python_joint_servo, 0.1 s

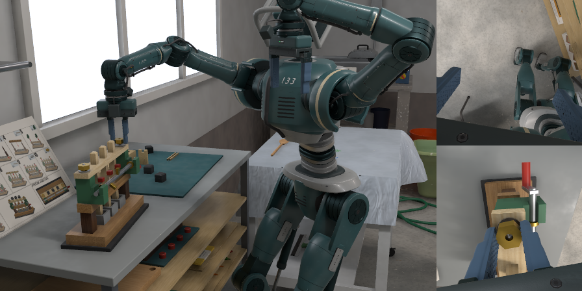R joints 117 17 -126 59 -54 82 153, 588 -160 228, 0 0 -100, -86 52 0, 27. L joints -6 124 45 109 -43 107 -137, 299 297 419, 0 0 -100, 0 -100 0, 110. Torso joints 406. Base. Camera 1076 1310 613, -47 -84 -26, -87 50 -2
right.servo_j([2.039, 0.291, -2.200, 1.031, -0.936, 1.429, 2.664])
right.gripper.move(0.027)
left.servo_j([-0.098, 2.167, 0.781, 1.906, -0.755, 1.874, -2.399])
left.gripper.move(0.110)
torso.move(0.406)
base.move(0.000, 0.000, 0.000)

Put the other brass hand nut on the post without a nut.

right.servo_j([2.033, 0.291, -2.196, 1.018, -0.927, 1.437, 2.658])
right.gripper.move(0.017)
